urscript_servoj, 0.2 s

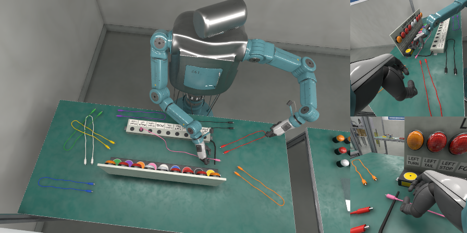R joints 37 3 -57 75 6 -45 80, 519 104 38, 6 60 -80, 100 -10 0, 9, tips 17 30 106, 18 64 108, 6 44 74. L joints -12 73 17 104 105 -69 -32, 372 400 189, -17 -20 -97, -76 65 0, 10, tips 18 -29 106, 18 -65 108, 6 -43 74. Torso joints 352. Base. Camera 853 -107 1293, -42 -2 -91, -11 99 3
servoj([0.6428, 0.0443, -0.9937, 1.3159, 0.0979, -0.7909, 1.4006]) # right
rq_move(231) # right
set_thumb([0.017, 0.030, 0.106]) # right
set_index([0.018, 0.064, 0.108]) # right
set_middle([0.006, 0.044, 0.074]) # right
servoj([-0.2053, 1.2680, 0.2988, 1.8192, 1.8400, -1.2083, -0.5505]) # left
rq_move(229) # left
set_thumb([0.018, -0.029, 0.106]) # left
set_index([0.018, -0.065, 0.108]) # left
set_middle([0.006, -0.043, 0.074]) # left
set_torso([0.352])
set_base([0.000, 0.000, 0.0000])

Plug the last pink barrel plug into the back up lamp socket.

servoj([0.6394, -0.0055, -0.9962, 1.2142, 0.0634, -0.7288, 1.4099]) # right
set_thumb([0.017, 0.029, 0.106]) # right
set_middle([0.006, 0.043, 0.074]) # right
servoj([-0.2050, 1.2678, 0.2985, 1.8182, 1.8403, -1.2085, -0.5515]) # left
rq_move(230) # left
set_index([0.018, -0.064, 0.108]) # left
set_base([0.000, 0.000, -0.0002])
